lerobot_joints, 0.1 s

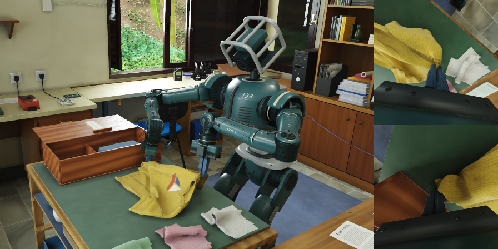R joints 79 37 -92 100 71 -100 96, 451 -213 42, -1 -33 -94, 54 80 -28, 2. L joints 84 42 -82 119 77 -96 95, 417 148 131, 17 6 -98, -34 94 0, 3. Torso joints 347. Base. Camera 1235 1148 764, -56 -76 -32, -81 58 3
{"right_j1.pos": 78.6, "right_j2.pos": 37.4, "right_j3.pos": -92.1, "right_j4.pos": 100.3, "right_j5.pos": 71.1, "right_j6.pos": -100.4, "right_j7.pos": 96.1, "right_grip.pos": 2, "left_j1.pos": 83.8, "left_j2.pos": 42.1, "left_j3.pos": -82.2, "left_j4.pos": 119.0, "left_j5.pos": 77.5, "left_j6.pos": -96.2, "left_j7.pos": 95.1, "left_grip.pos": 3, "t1.pos": 347.2, "forward.pos": 0.0, "left.pos": 0.0, "turn_left.pos": 0.0}

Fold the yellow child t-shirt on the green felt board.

{"right_j1.pos": 77.1, "right_j2.pos": 37.3, "right_j3.pos": -89.7, "right_j4.pos": 100.6, "right_j5.pos": 69.7, "right_j6.pos": -102.5, "right_j7.pos": 119.2, "right_grip.pos": 0, "left_j1.pos": 83.8, "left_j2.pos": 42.3, "left_j3.pos": -82.3, "left_j4.pos": 119.2, "left_j5.pos": 77.4, "left_j6.pos": -96.5, "left_j7.pos": 95.1, "left_grip.pos": 2, "t1.pos": 347.8, "forward.pos": 0.0, "left.pos": 0.0, "turn_left.pos": 0.0}
